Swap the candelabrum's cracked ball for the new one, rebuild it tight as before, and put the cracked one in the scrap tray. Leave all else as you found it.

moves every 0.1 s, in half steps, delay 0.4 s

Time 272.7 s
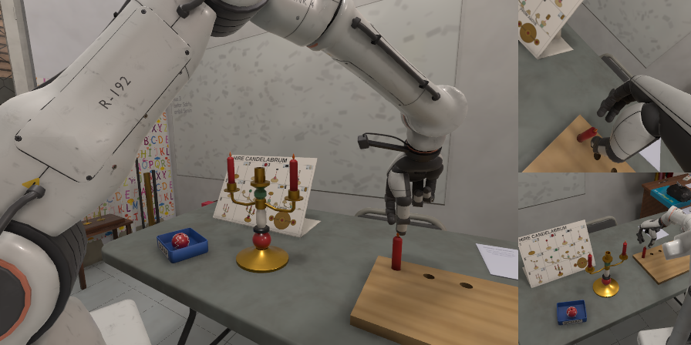C510 R586559404501600500534500594041t521535677i534598678m509598678r486558594l470556584e493460328

R496540498t500504500i500495500m500495500
R496538498t500504500i500495500m500495500
R498528499t500504500i500495500m500495500
R498518499t500504500i500495500m500495500
R498508499t500504500i500494500m500495500
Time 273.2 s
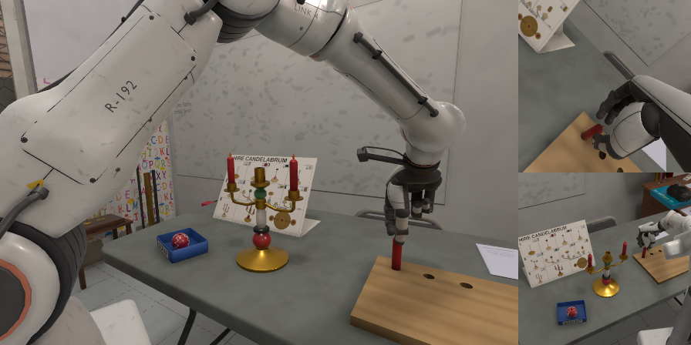C510 R586569404500600500534500594025t522543677i534589678m509589678r486558594l470556584e495462329

Rt500504500i500494500m500495500
Rt500499500i500494500m500495500
Rt500501499i499499499m500499499
Rt500508498i499498499m500498498r500500498l500500499
Rt501515496i499497498m500497497r500500496l500500496
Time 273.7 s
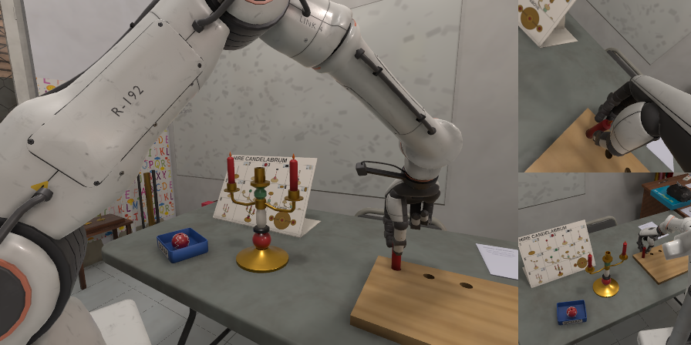C510 R586573405500600500534500594014t522547677i534582678m509583678r486558594l470556584e497463330

Rt501516496i499494498m500494498r500500496l501501496
Rt501513496m500493497r500500496l501501496
Rr500500496l501501496
Ri498493498r500500496
R499494497r500501496l500501497
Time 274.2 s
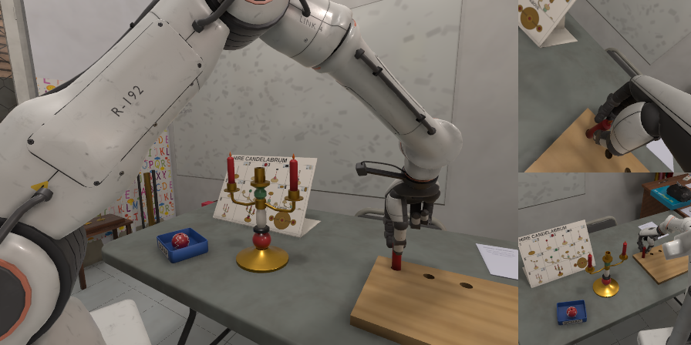C510 R586573405501600500534500594011t522549676i534581678m509582678r486557590l470556580e497463330

R499476497r500501496l500501497
R498454499
R487436504r499501496l500501497
R470428509499498502500
R452420518499496502500
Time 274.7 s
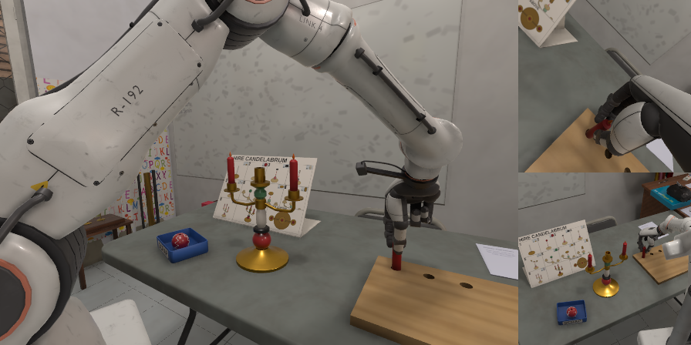C510 R586570404501600500534500594011t522549676i534581678m509582678r486558584l470558575e496463329

R442420524500496500500r500502498l500501499
R437418530500494500500
R438420533499494502500
R437422539499492502500
R435422543499492502500
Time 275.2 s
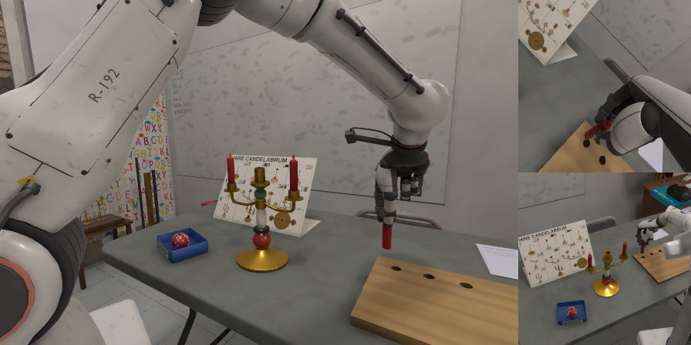C510 R576552408501600500532499595011t522549676i534581678m509582678r486559580l469559573e485455327

R434424544499492502500
R437426544499492502500
R437428546499494502500
R436428545502494501500
R434430544502492501500
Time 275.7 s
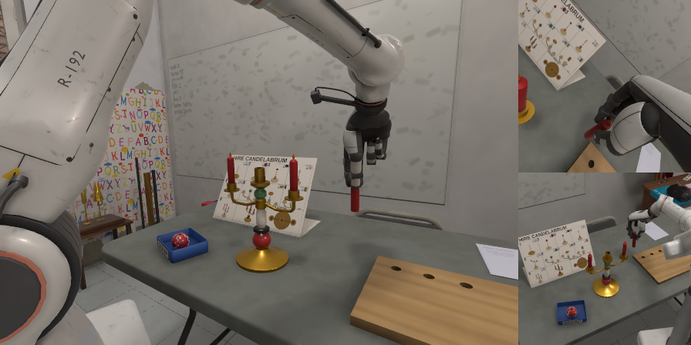C510 R559531419501600500526500597011t522549676i534581678m509582678r486560579l469560572e474449325

R430428543499492502500
R426432538499494502500
R423434532502494501500
R418436523502494501500
R413442511
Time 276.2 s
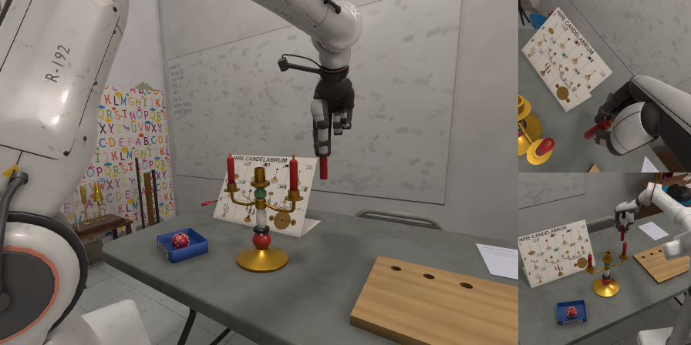C510 R541511432500600500519500598011t522549676i534581678m509582678r486560579l469560572e467447326

R407448497500496500500
R407458483
R413472473
R424488465
R453506473
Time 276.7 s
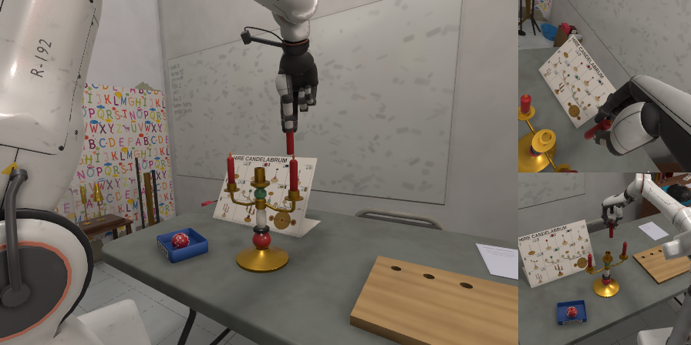C510 R517496437501600500515500599011t522549676i534581678m509582678r486560579l469560572e457444321

R477518483
R495514493
hold
hold
hold
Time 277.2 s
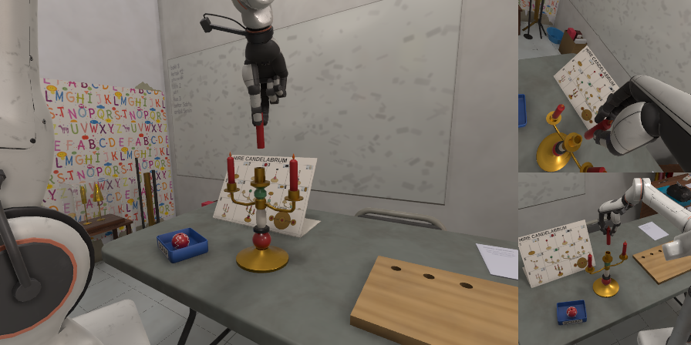C510 R501495431501600500514500599011t522549676i534581678m509582678r486560579l469560572e448441310

hold
hold
hold
R502498496
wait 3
R499520497
R498540499
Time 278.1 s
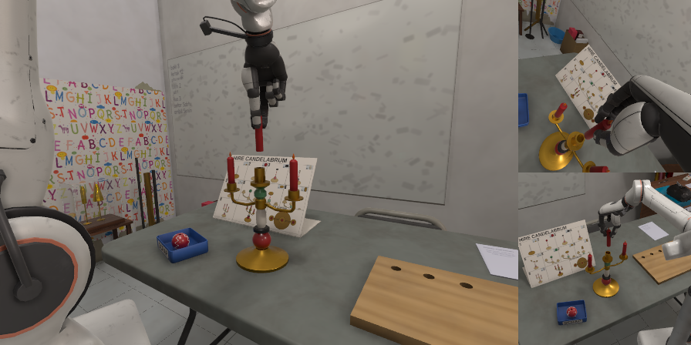C510 R501495431500600500514500599011t522549676i534581678m509582678r486560579l469560572e448441310

R498548499
R499538497
R497522496
hold
hold
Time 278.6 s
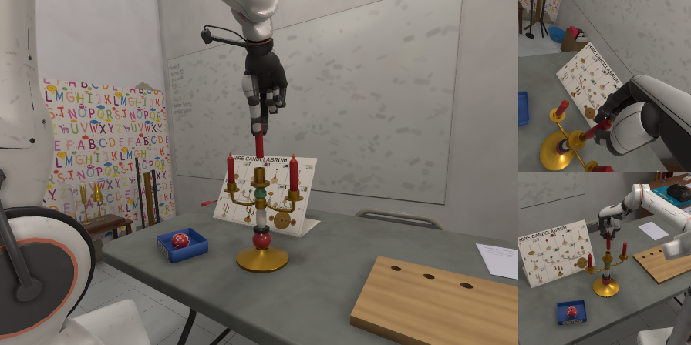C510 R501503431500600499514500599011t522549676i534581678m509582678r486560579l469560572e448441310

hold
hold
R501502498
R501506498
R501508498
R499508497
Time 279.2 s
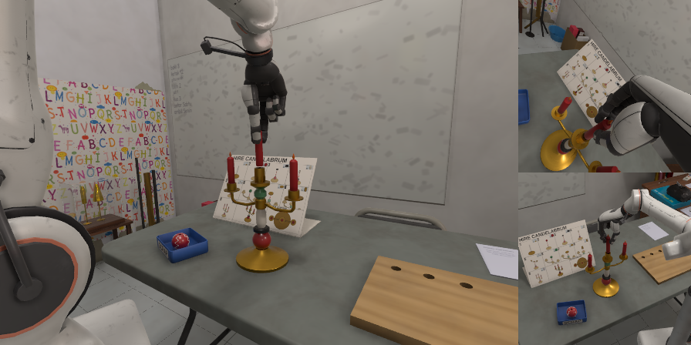C510 R500505431500600500514500599011t522549676i534581678m509582678r486560579l469560572e448441309

R499508497
R499506497
R501506498
R501508498
R500508496
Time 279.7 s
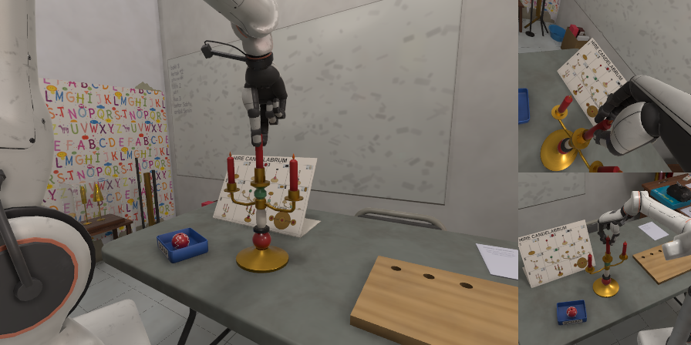C510 R500508431500600500514500599011t522549676i534581678m509582678r486560579l469560572e448441310

R500508496
R499506497
R501508498
R501508498
R501506498
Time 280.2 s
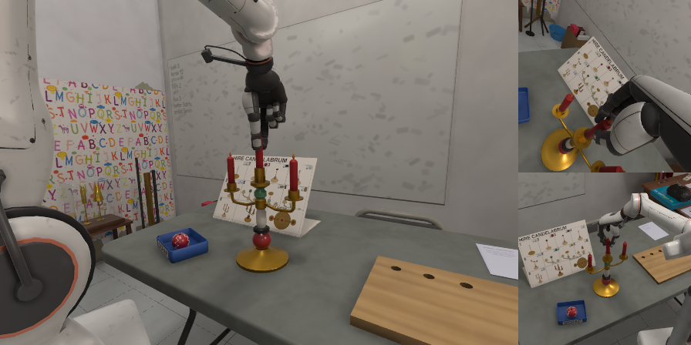C510 R501510431500600500514500599011t522549676i534581678m509582678r486560579l469560572e448441310

hold
R499498497
hold
hold
hold
hold
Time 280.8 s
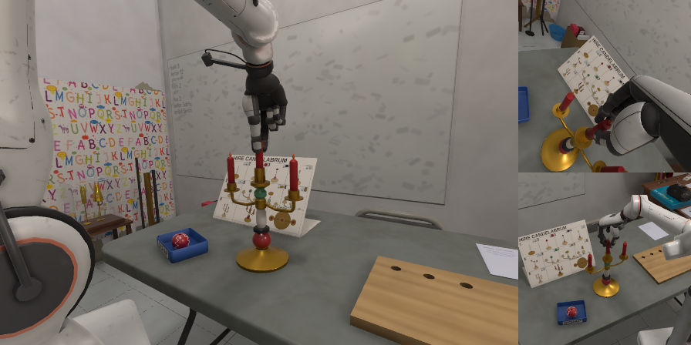C510 R501511431501600500514500599011t522549676i534580678m509582678r486560579l469560572e448441310

hold
R501498498500496500500t501507499i500496499m499496499
Rt500501500i500499500m500499500
Rt500499500i500501500m500501500
Rt500499500i499502500m501502500
R500498496502502501500t500498500i499503500m500503500
R500494496502504501500t500498500i500503500m500503500
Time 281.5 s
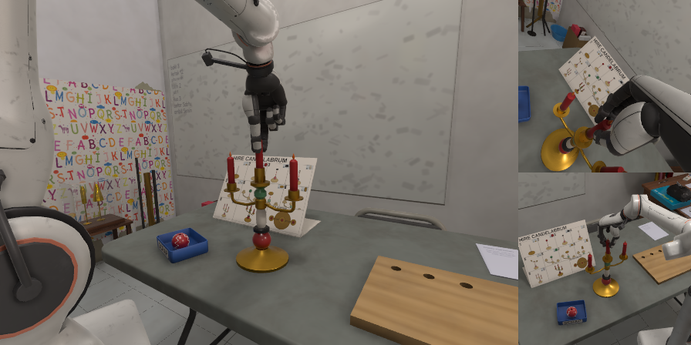C510 R501511431501600500512500599013t522548677i534581679m509582678r486560579l469560572e448441310

R499476497500502500500t500492500i500511500m500509500r500498503l500499502
R501456498t500487500i500515500m500513500r500497509l501497507
R501432498t500483500i500518500m500516500r500499507l501498505
R497414492t500482500i500517500m500517500r500499504l501498508
R488412471t500482500i500517500m500517500r500500503l501499506
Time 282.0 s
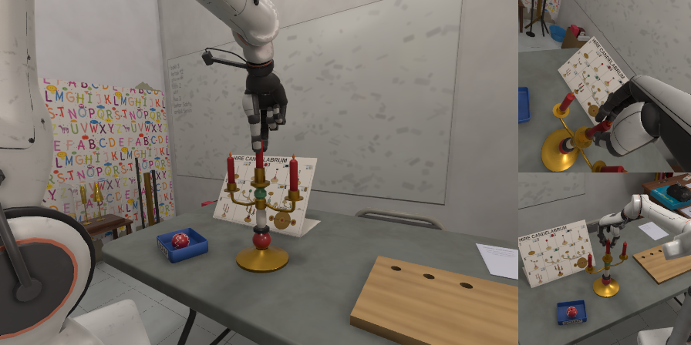C510 R500508431500600500514500599027t521542677i534589678m509590678r486559581l468559573e448441309

R479424449t500482500i500517500m500517500
R470440428t500482500i500517500m500517500r500500503
R463456415t500489500i500512500m500513500r500500503l500500501
R460472412r500500503
R463482415r500500503
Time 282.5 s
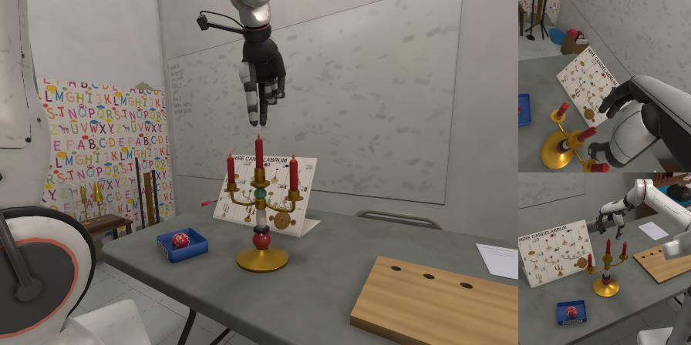C510 R498489426501600501514499599077t521517677i533615679m509615678r486558589l470556583e445441305

R471490431
R481496454
R492502476
R497502492
hold
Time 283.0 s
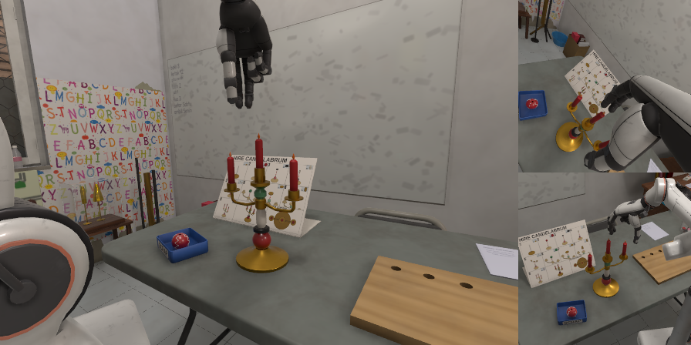C510 R489481404501600502514498599100t521505677i534627679m509627678r486557593l469556584e433443287

hold
hold
hold
hold
hold
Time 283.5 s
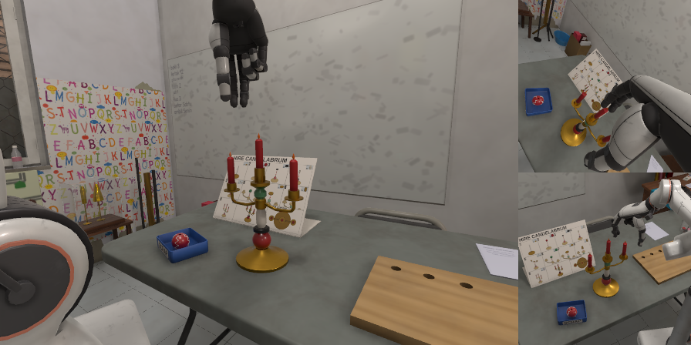C510 R487482401500600500514500599100t521505677i534627679m509627678r486557594l469556584e431443286

hold
hold
hold
hold
hold
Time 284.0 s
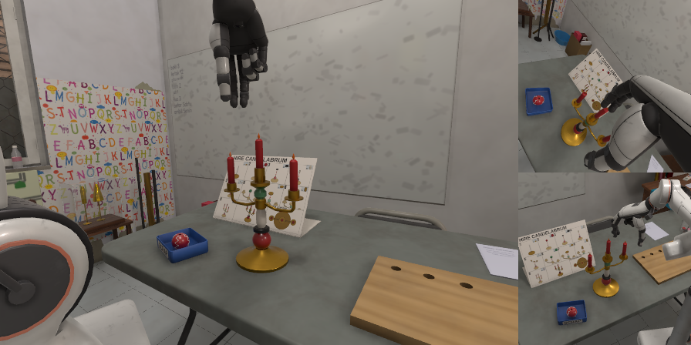C510 R487482401500600500514500599100t521505677i534627679m509627678r486557594l469556584e432443286

hold
hold
hold
hold
hold
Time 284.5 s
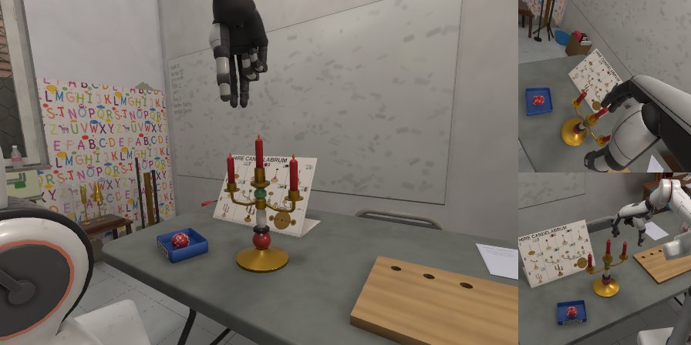C510 R487482401500600500514500599100t521505677i534627679m509627678r486557594l469556584e432443286

done
